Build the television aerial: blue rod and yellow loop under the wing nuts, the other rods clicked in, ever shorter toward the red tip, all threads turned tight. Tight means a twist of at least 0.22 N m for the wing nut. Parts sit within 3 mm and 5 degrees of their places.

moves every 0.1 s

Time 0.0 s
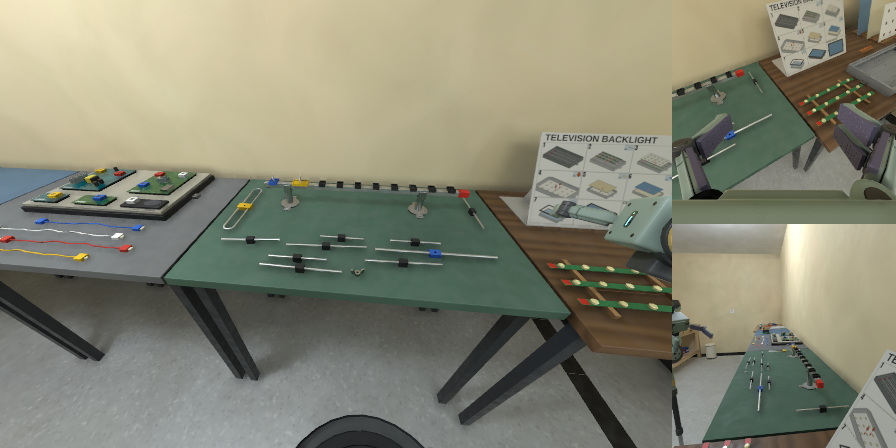C537 R603550312547550573581507442120e587580202

hold
R501499500
R504496502502501500500
R509491505505503500500e500497500
R515486508509504500500e499496499
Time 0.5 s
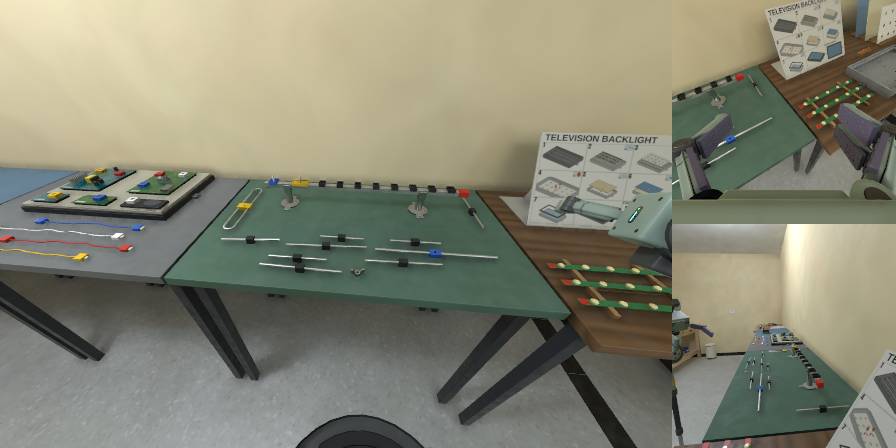C537 R604548313548548574580509441120e587579202

R521479510512505499500e500497500
R527473512515506498500e500495500
R531468513518507497500e500494500
R535462512521507496500e500494501
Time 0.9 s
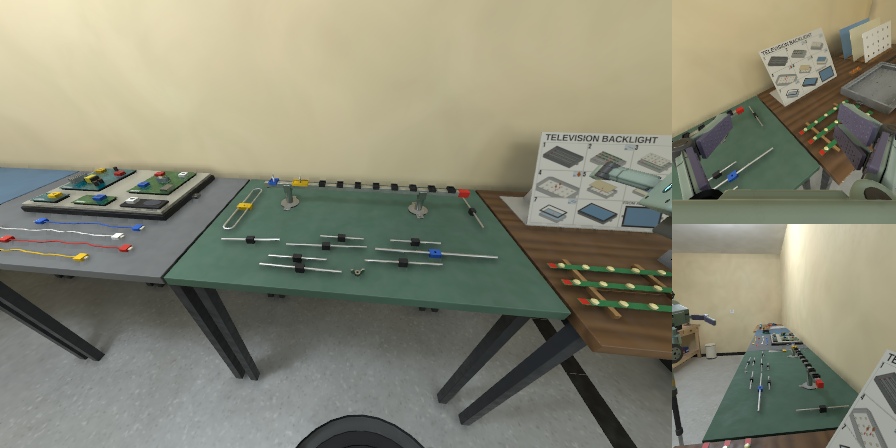C537 R614539318554533577576519438120e587577202

R537459510522506495500e500494501
R538455508523505493500e499491500
R535453506523504490500e499490500
R532453504523502488500e499491500
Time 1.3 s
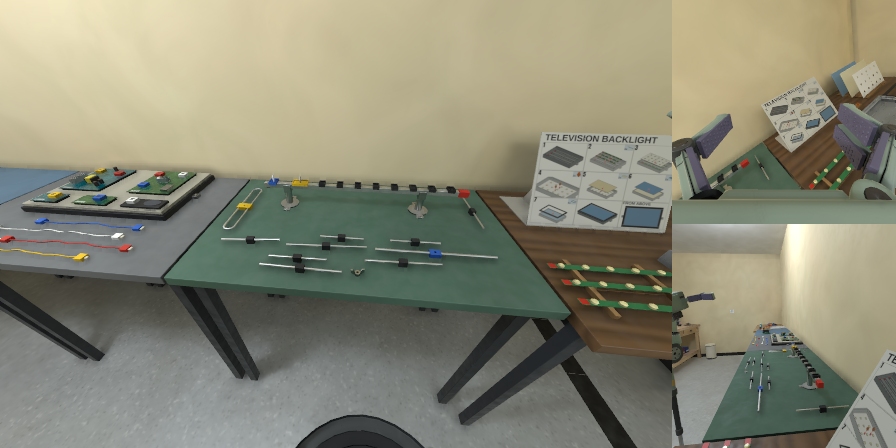C537 R632518322563499578573534441120e587572202

R526455503520499487500e500492502
R521459503517496485500e500492502
R514467505514493484500e500493502
R508476507509490483500e500491503
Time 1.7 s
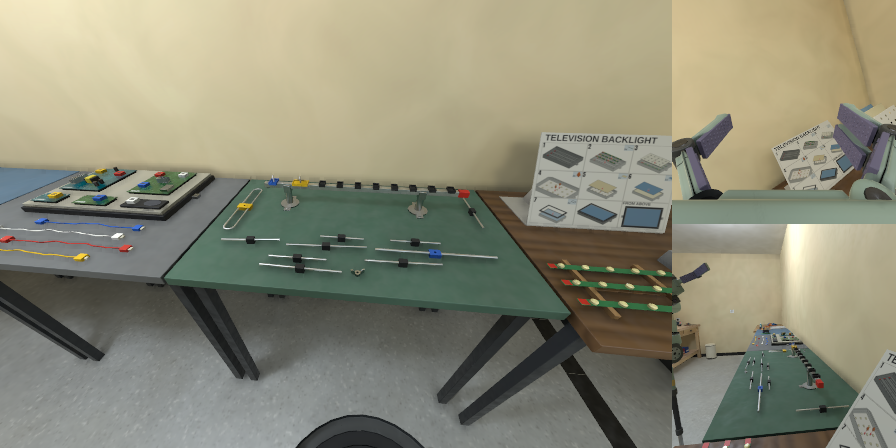C537 R641500324555466577583531454120e586567203

R502487510503488484500e499492501
R499499512498487485500e499490502
R498512513493486487500e499492502
R499525513487486490500e499491502
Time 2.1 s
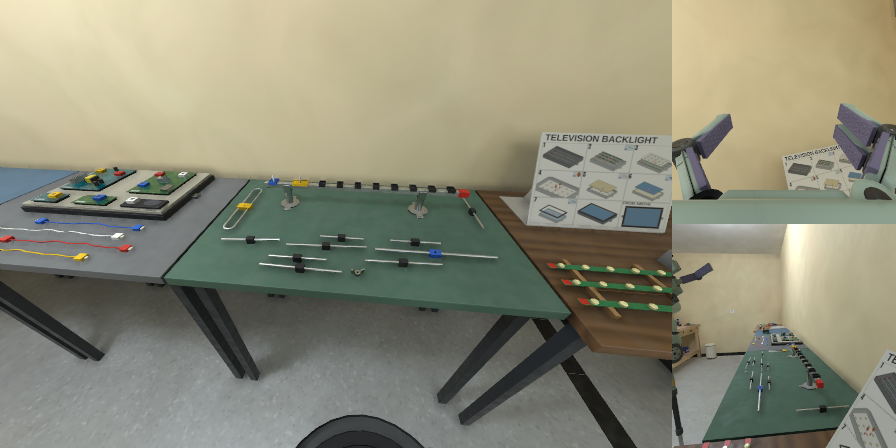C537 R641499330530459586595511472120e586563204

R500533510484487493500e498490501
R502542507480489495500e498489501
R505546502479491498500e498490501
R508548498479493500500e498490501
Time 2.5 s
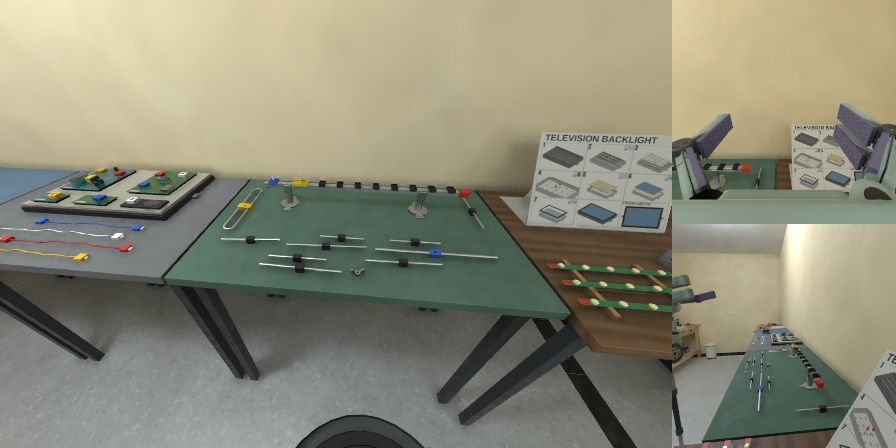C537 R642514332513479597599498486120e585559204

R510548494479495501500e498489502
R510545490480497502500e498491501
R510539488482499503500e498492501
R509532488484500503500e498493501
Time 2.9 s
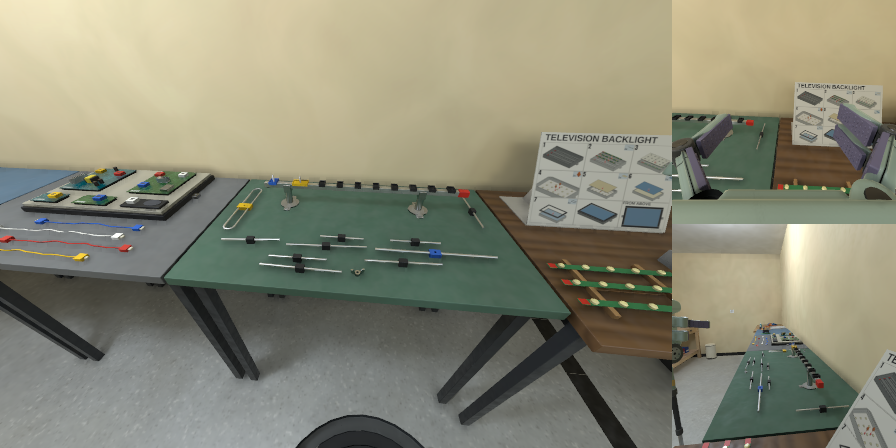C537 R647536329507512599600498494120e584556205

R508526489487500503500e499494502
R505518492491500502500e499495501
R503509496495500501500
R501503498
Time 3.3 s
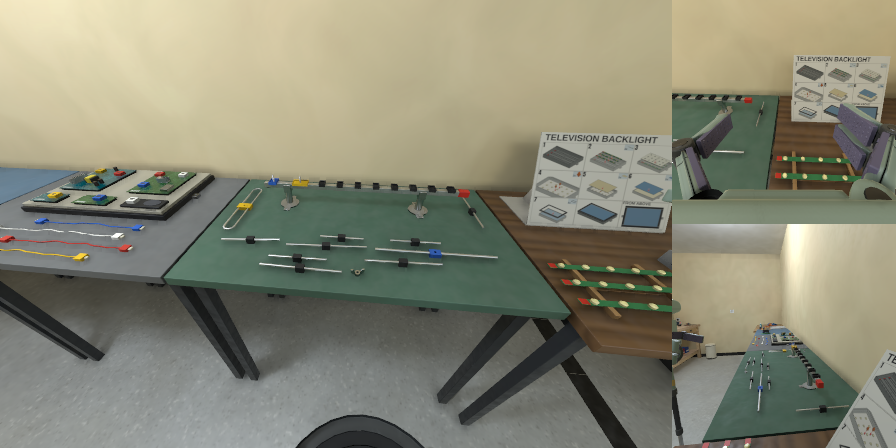C537 R649544325506526596600500494120e584555205

hold
hold
hold
R500497501e500498500
R500490500e500491500
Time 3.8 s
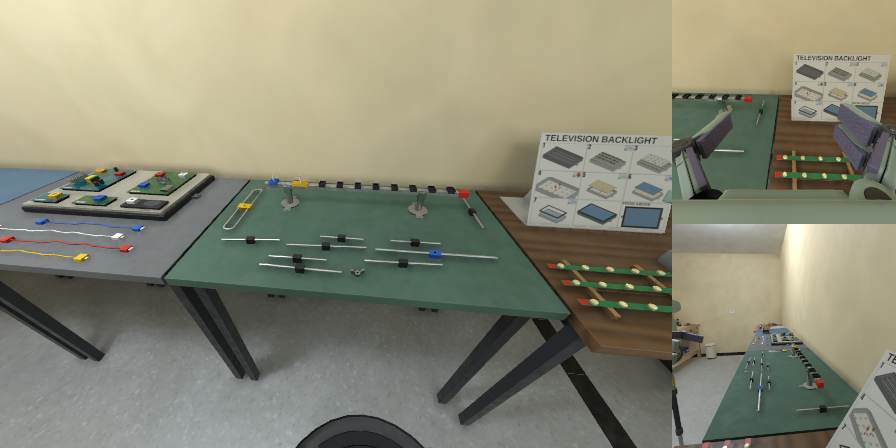C537 R649544325506526596600500494120e584555205

R500483500e500484500
R500481500e500481500
R500487500e500486499
R500494500
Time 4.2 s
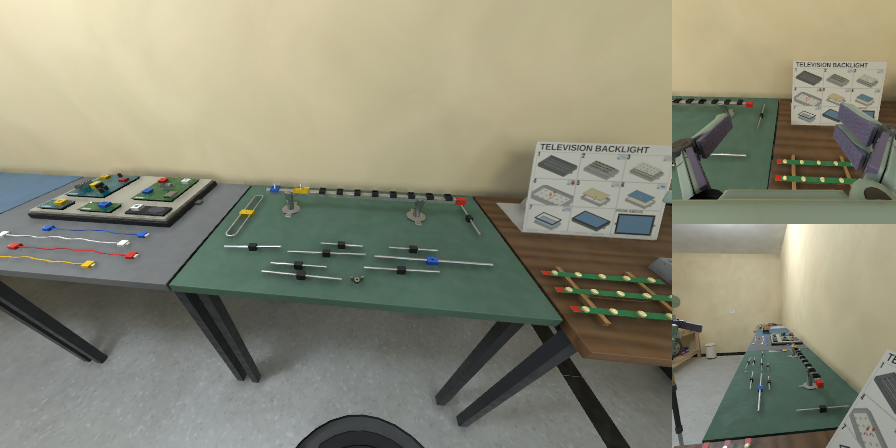C537 R649545325506526596600500494120e584555205

hold
hold
hold
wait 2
B501502500
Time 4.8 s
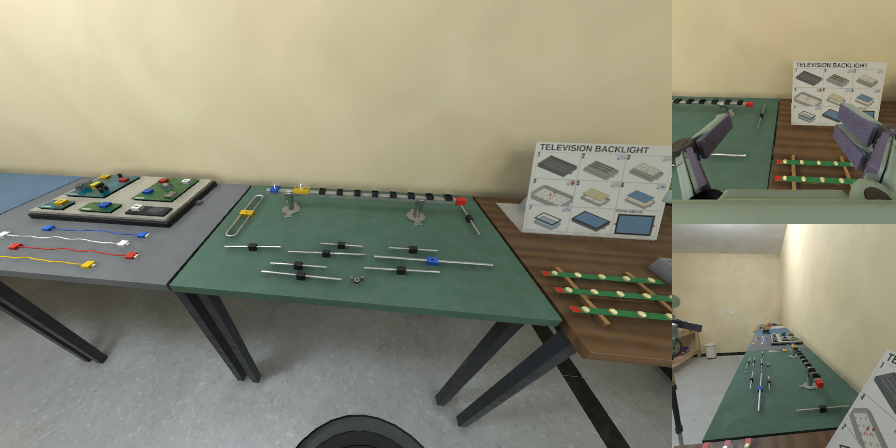C537 R649544325506526596600500494120e584555205

B502506500
B504511500
B505516500
B507521500
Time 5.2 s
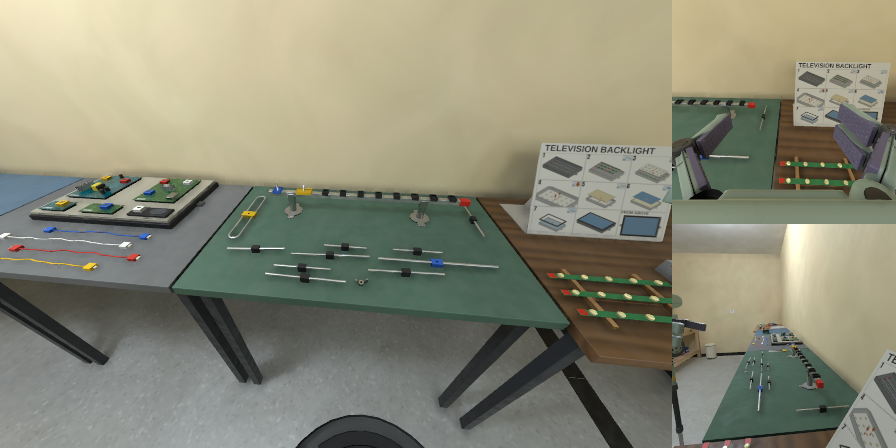C537 R649544325506526596600500494120e583555206

B508525500
B509527500
B510531500
B512534500
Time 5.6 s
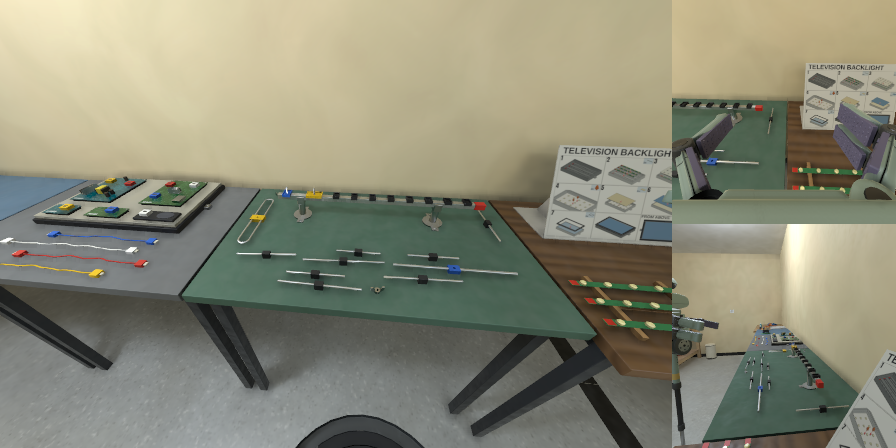C537 R649544325506526596600500494120e584555205

B513537500
B513539500
B514541500
B514542500
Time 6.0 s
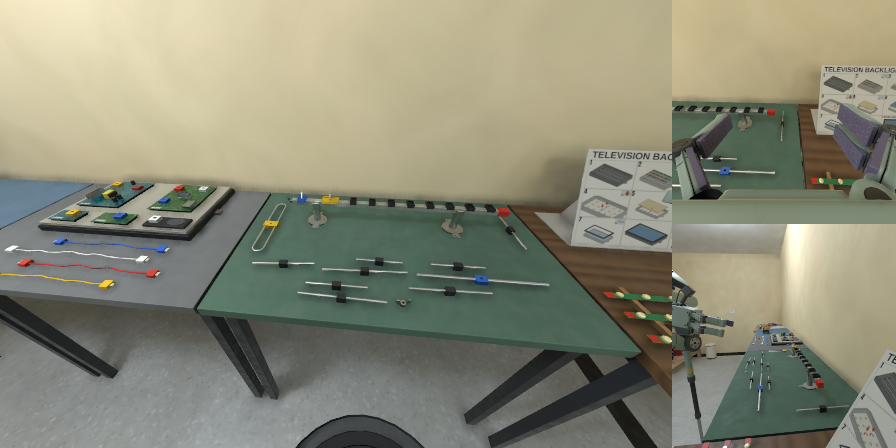C537 R649544325506526596600500494120e582555206

B514543500
B515544500
B514543500
B514543500
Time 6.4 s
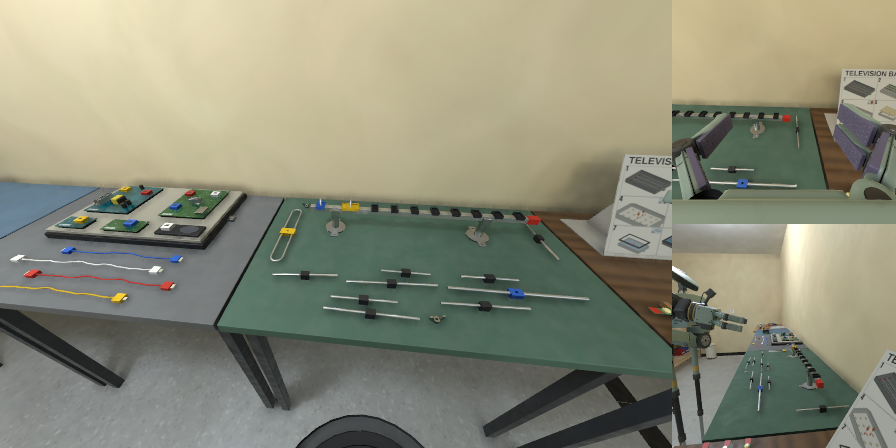C537 R649544325506526596600500494120e584555205

B514542500
B514540501
B513538501
B512535500
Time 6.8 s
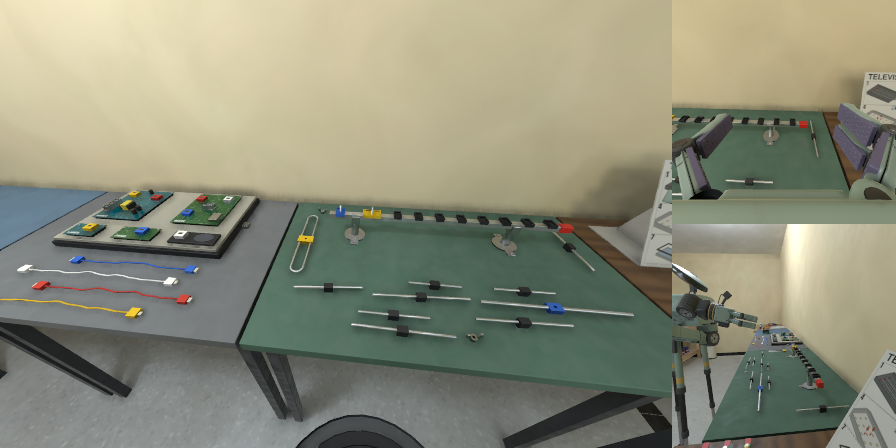C537 R649544325506526596600500494120e584555205

B511532500
B510529500
B508525500
B507522500
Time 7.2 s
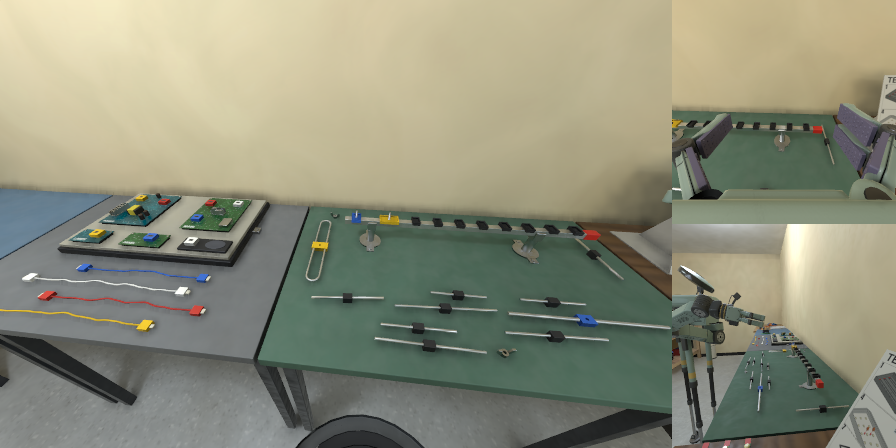C537 R649544325506526596600500494120e584555205

B506518500
B505513500
B503508500
B501504500
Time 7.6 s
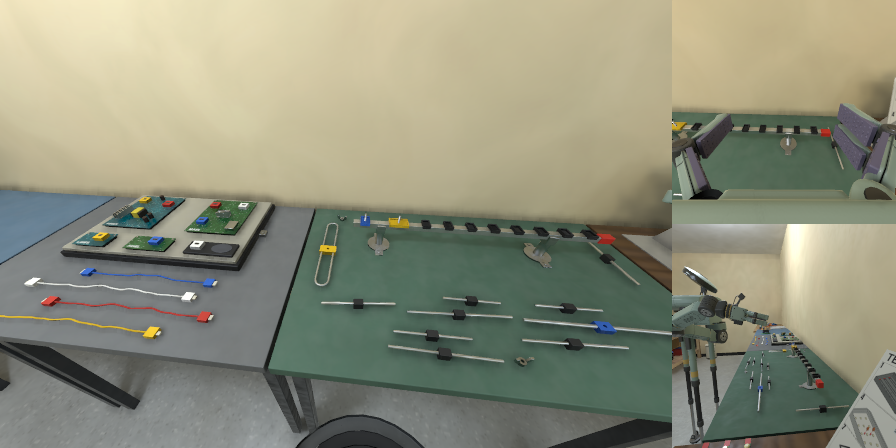C537 R649544325506526596600500494120e584555205

hold
hold
hold
hold
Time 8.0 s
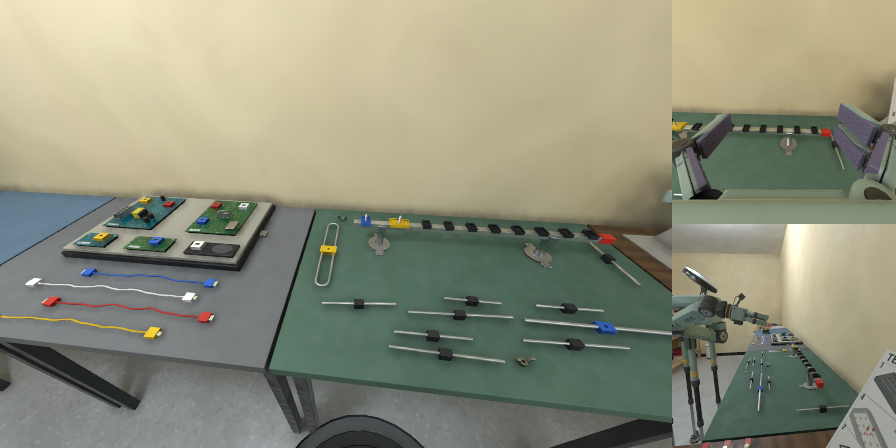C537 R649544325506526596600500494120e584555205

Re505515501
Re510527504
Re511530507
Re511530510
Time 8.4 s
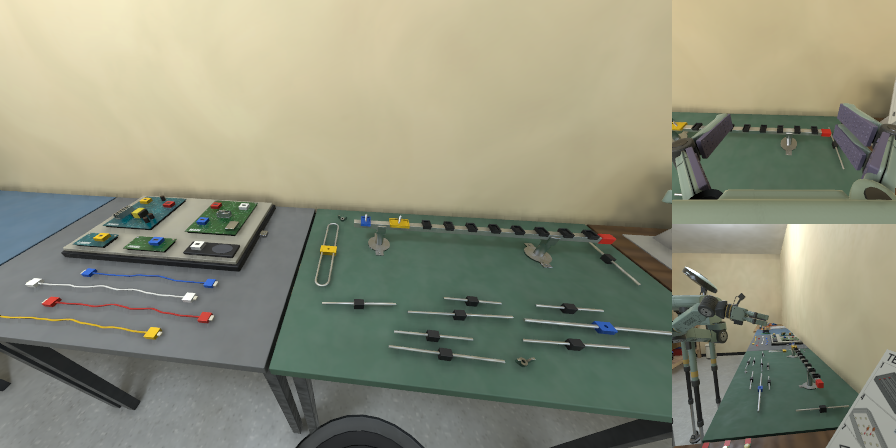C537 R649544325506526596600500494120e587563206

Re510532511
Re510531514
Re510530518
Re509529519
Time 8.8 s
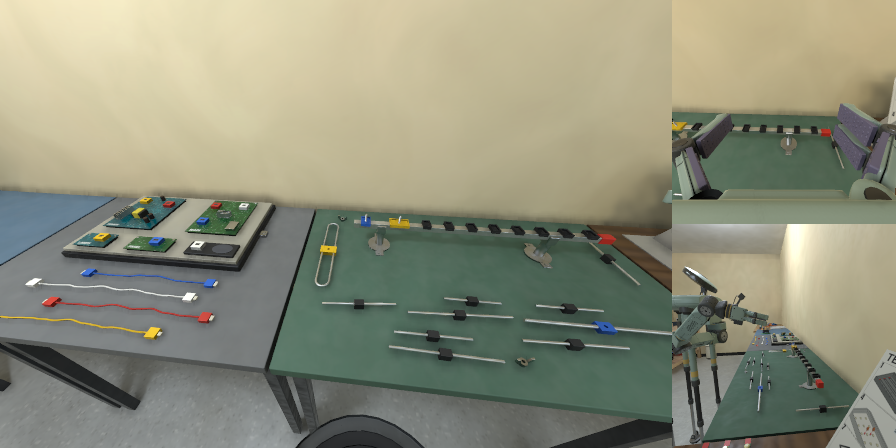C537 R649544325506526596600500494120e591577212

R500503500499501500460
R500510498496504500460
R499514496492507501460
R499516496489509502460e498495494
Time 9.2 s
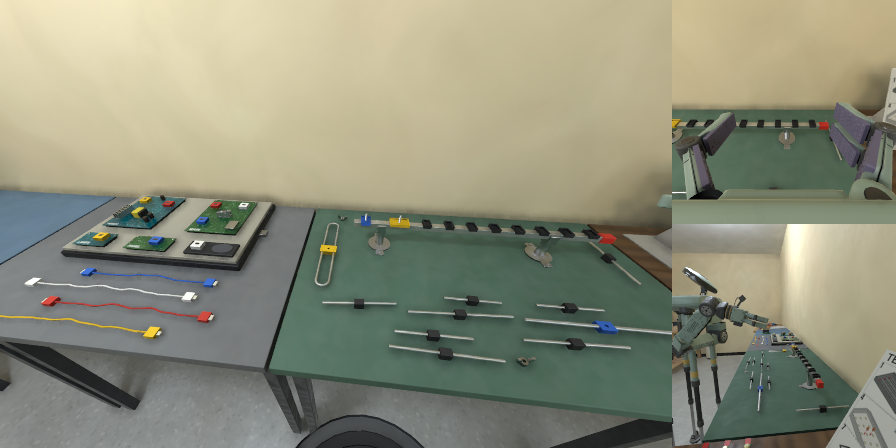C537 R649547324511532594599500488110e591579212

R499515497487511502460e498488495
R500515497486512503460e496481493
R500515496486512503460e496475494
R500516496487512504460e496474496
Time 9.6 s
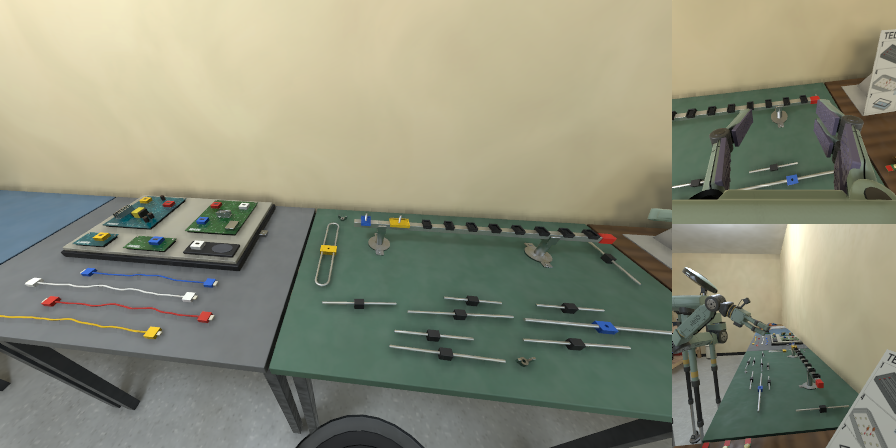C537 R649554323525550583596500471075e590573210

R500516496488513505500
R500516496489513505500
R500515496489513505500
R500516496489513506500
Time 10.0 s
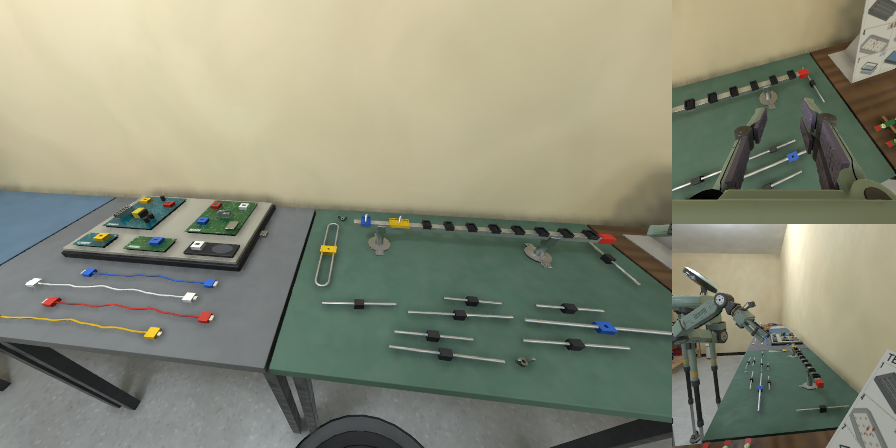C537 R649562321536566567588500453044e588563209

R499517497490514506500
R499517497491515506500e501487511
R499517496492515506500
R500518496492515507500
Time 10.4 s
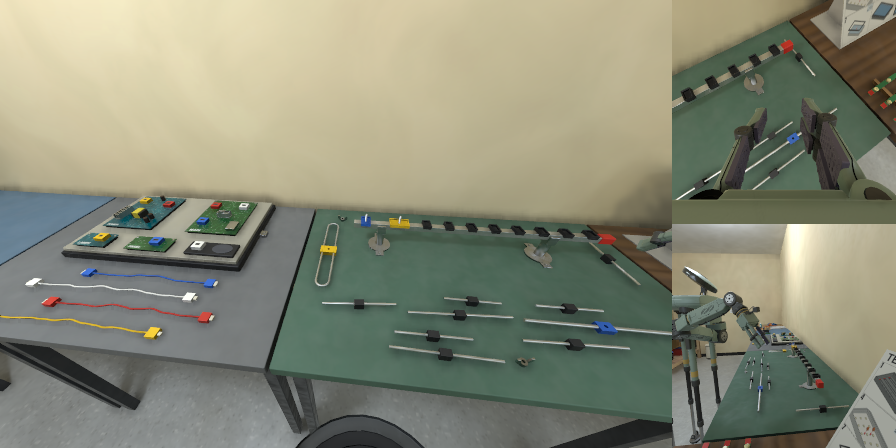C537 R649569319542577549576500435044e588556213

R500518496493515507500
R500518496494515506500
R499518497494516506500
R499519496495516507500
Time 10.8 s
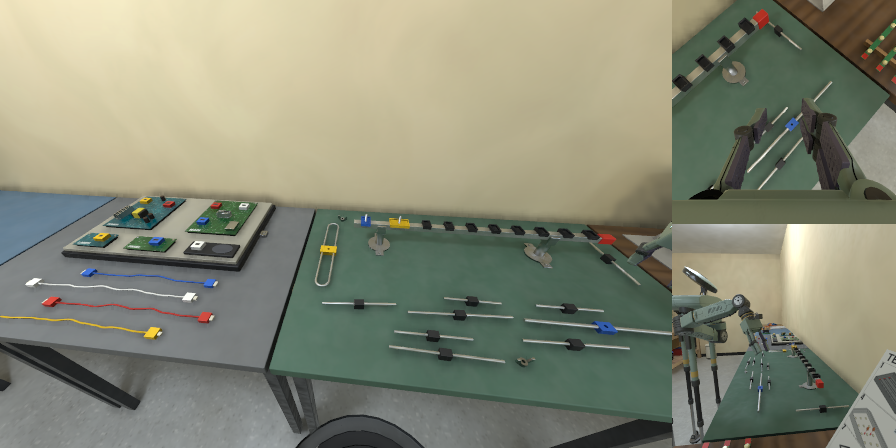C537 R649577317543585531558500419044e589551219

R499519497496516506500
R499520497497517505500
R499520498498517505500
R499521497498518505500
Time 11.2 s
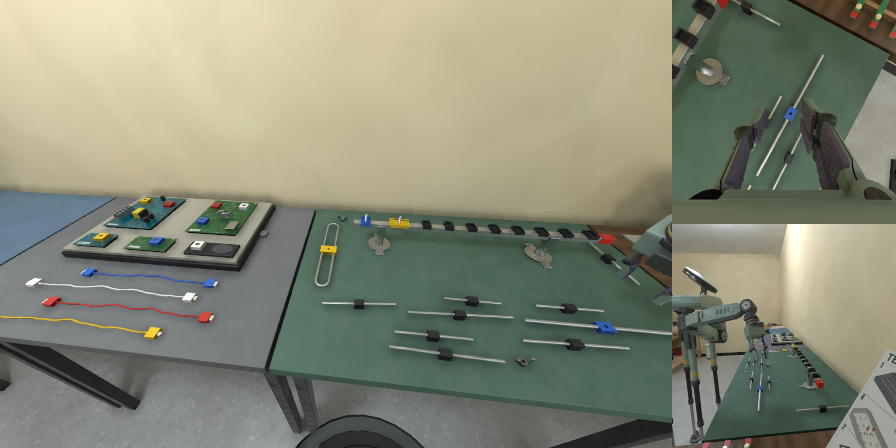C537 R649585316542589518539500408044e590550225

R499520498499517504500
R500520498499517503500
R500521498499518502500
R500521498500518502500
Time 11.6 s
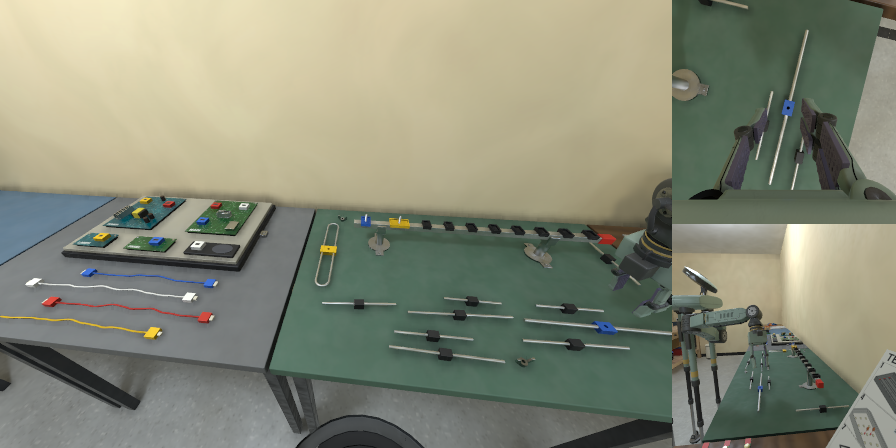C537 R649595315539592504510500400044e591551230

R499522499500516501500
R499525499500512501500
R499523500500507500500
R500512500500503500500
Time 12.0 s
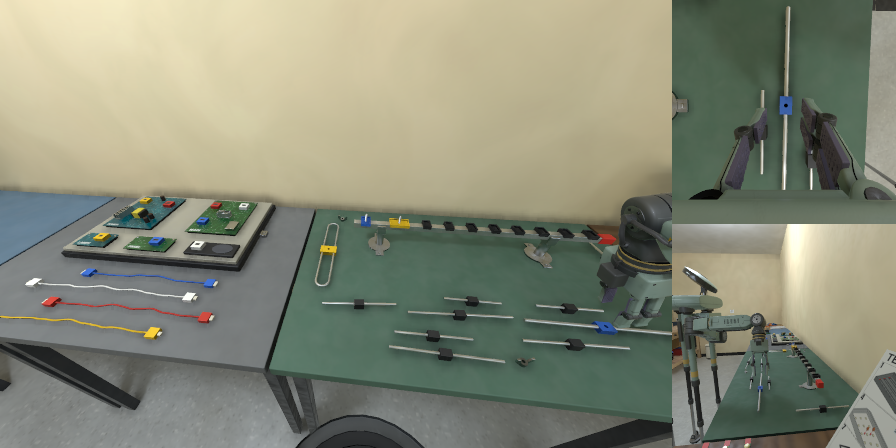C537 R648604315538592497492500400044e592554233

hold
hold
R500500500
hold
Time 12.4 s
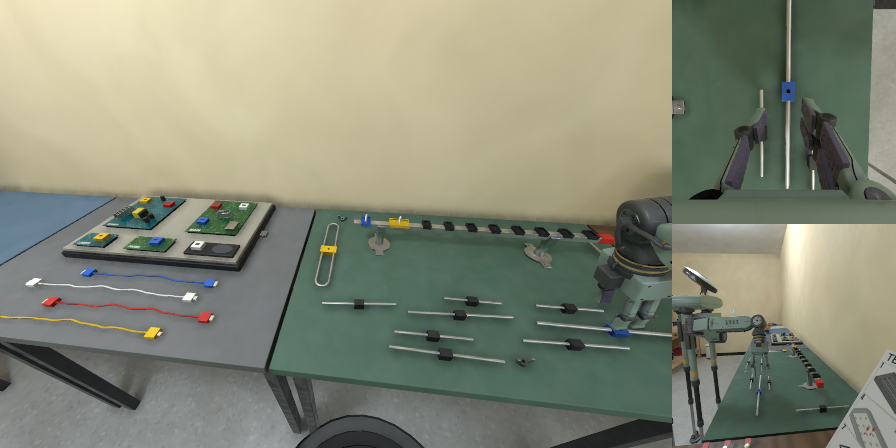C537 R648606315538592496490500400044e592554233

hold
hold
R508496497
R517493495
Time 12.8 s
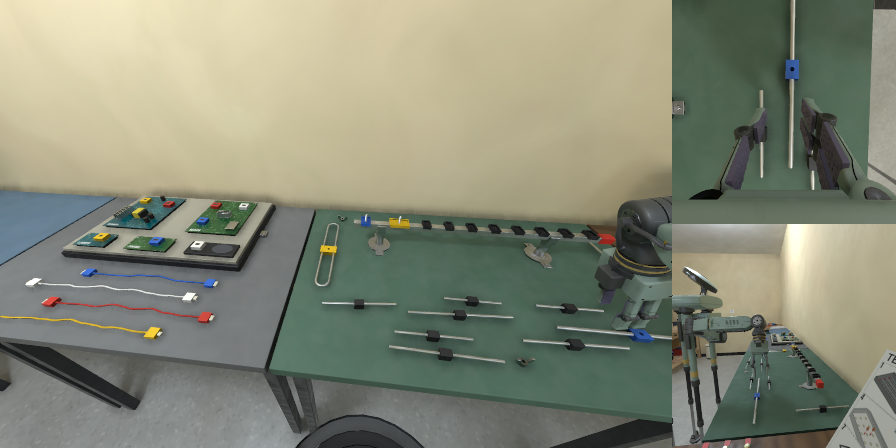C537 R649606315538592496491500400044e592554233

R526493492
R531497491
R525504493500501500500
R515509496
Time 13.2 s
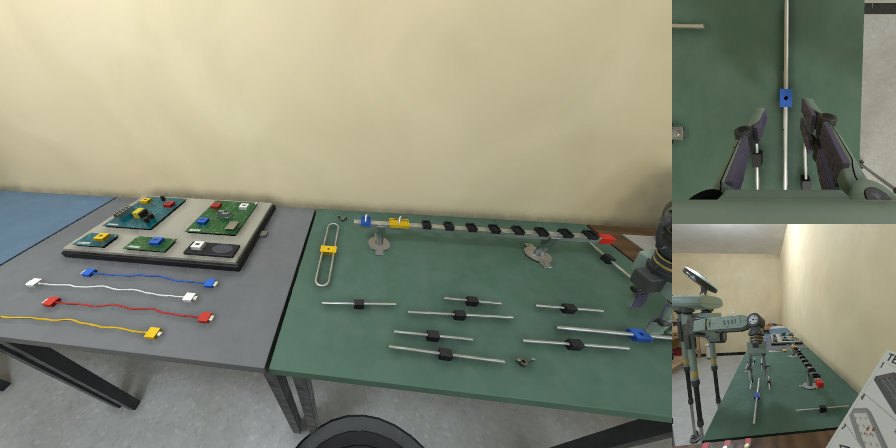C537 R661604311537593496490500401044e593556235

R507508498
hold
hold
hold
hold
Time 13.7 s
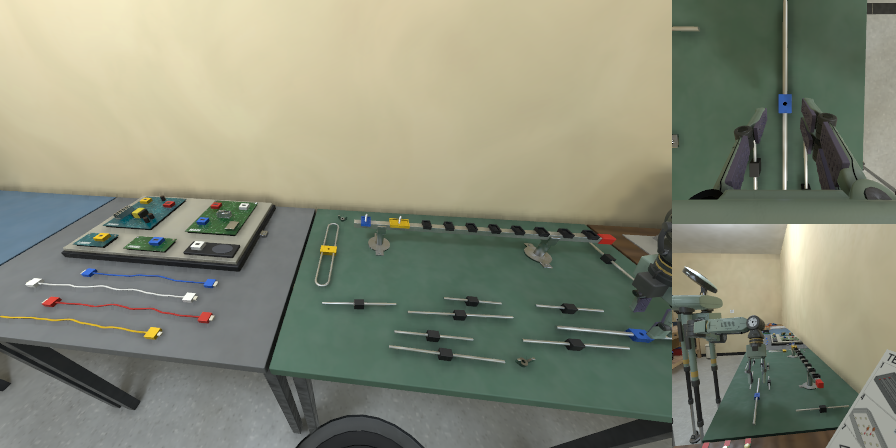C537 R663606310538593496490500401044e594557235

R503513499500500499489
R507526498
R506528498
R502522499
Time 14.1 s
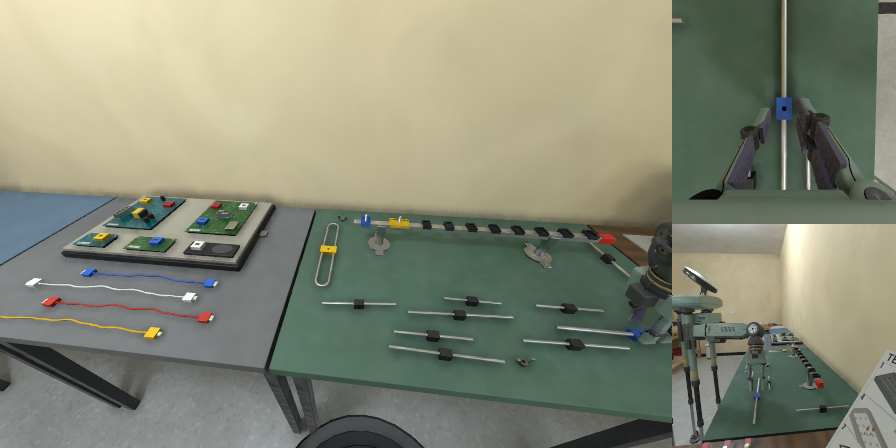C537 R665614310538592496490500401033e594561235

R500512500
R500504500
hold
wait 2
R500500500500500500467
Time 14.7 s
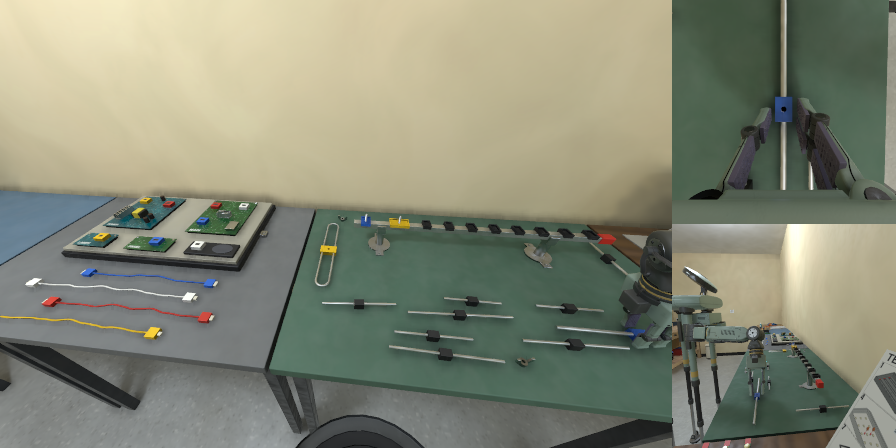C537 R665618310539592496490500401033e595562235

hold
hold
hold
hold
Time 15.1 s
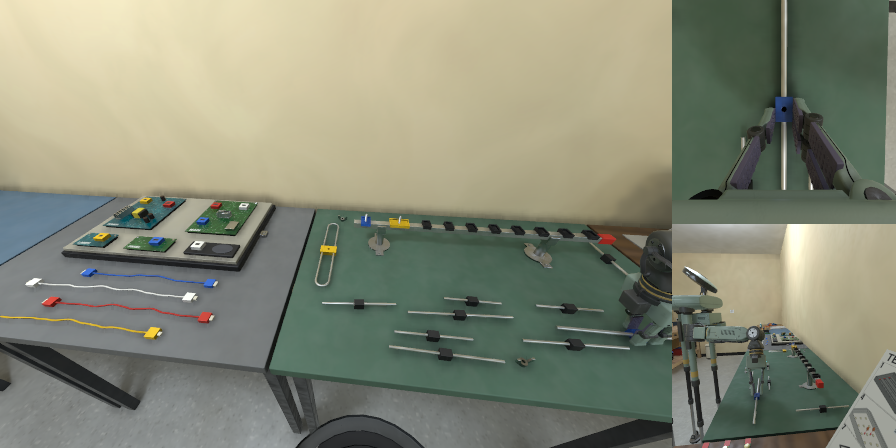C537 R665618310539592496490500401022e595562235

hold
hold
hold
R498492501
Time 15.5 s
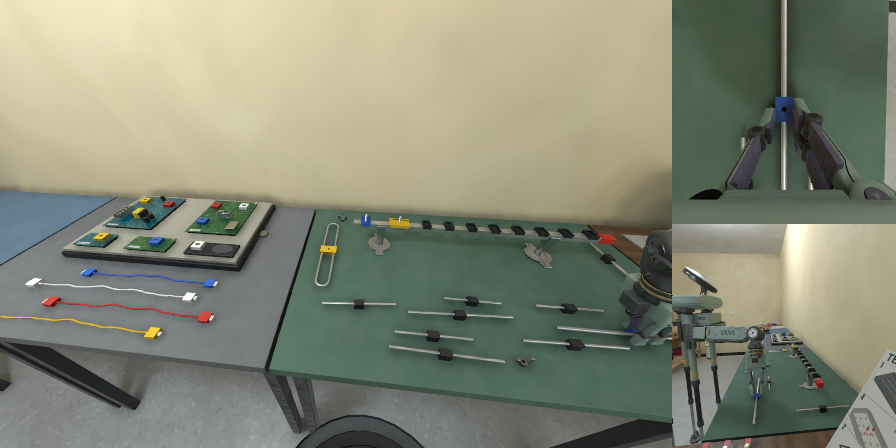C537 R665618310539592496490500401021e595562235

R496478502500499500500
R488468506499496500500
R475466511499492500500
R463470516500488501500
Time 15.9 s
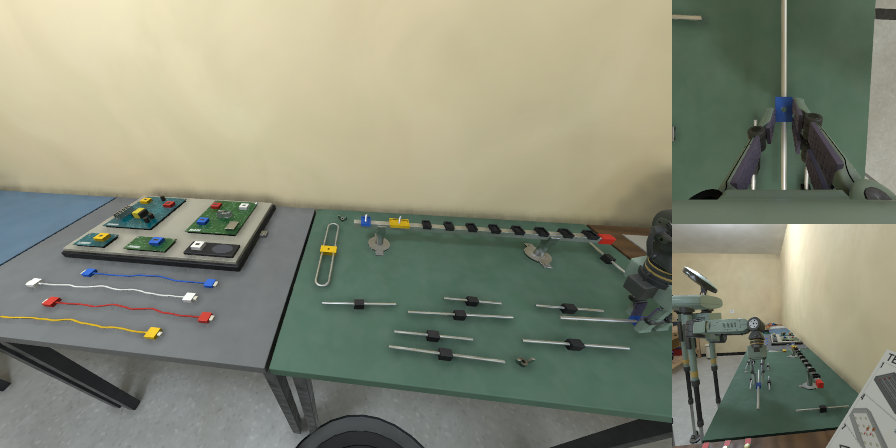C537 R659606312539592498496499400021e593556234

R457474519500485501500
R454478521500484501500
R454482522500484500500
R452484522500484500500e497494497
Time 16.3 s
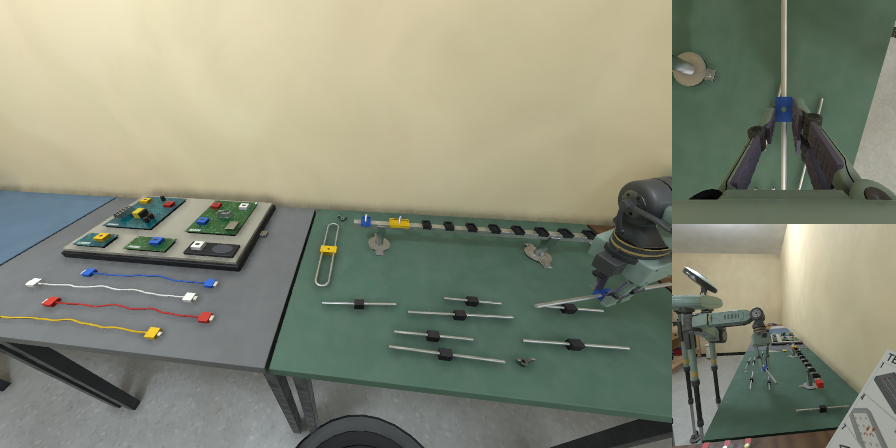C537 R640596321539592507519499402021e591550231

R452486521500484501500
R453487521500484501500
R453488522500484501500
R452489522500483501500e503504509
